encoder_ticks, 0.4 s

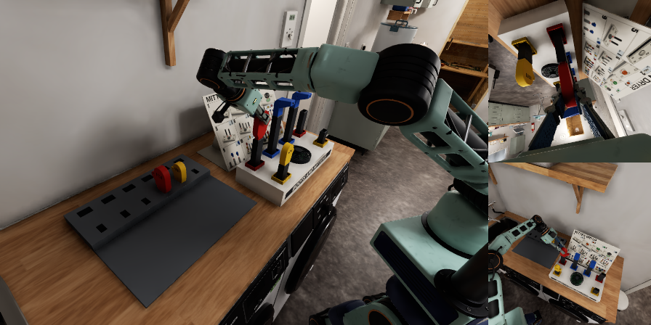R joints -81 55 -50 64 -10 83 101, 494 343 267, 43 -63 -65, 83 56 0, 20. Torso joints 424. Base. Camera -175 634 604, 76 -29 -58, -29 -95 9
1130,2678,1477,2774,1937,2992,3194,20,424,0,0,2048

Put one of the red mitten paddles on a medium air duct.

1133,2689,1483,2784,1942,2978,3202,0,424,0,0,2048
